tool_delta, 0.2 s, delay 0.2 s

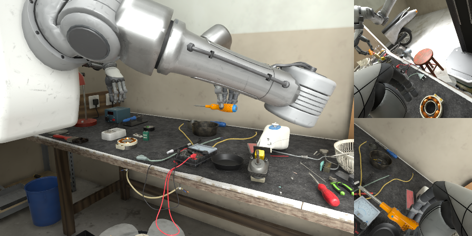R 159 155 903, 0 100 -1, 55 1 84, 19, tips 16 34 134, 24 68 135, 6 71 135, -12 69 132. L -286 178 1195, 0 100 0, -61 0 80, 42, tips 14 -22 134, 25 -80 135, 6 -80 135, -11 -80 131. Camera 389, 0 22 98, 100 1 0

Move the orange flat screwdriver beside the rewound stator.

R583516506500501464485t502537483i498479492m500488496r500493498 L500500500500500500499t500500500i500500500m500500500r500500500
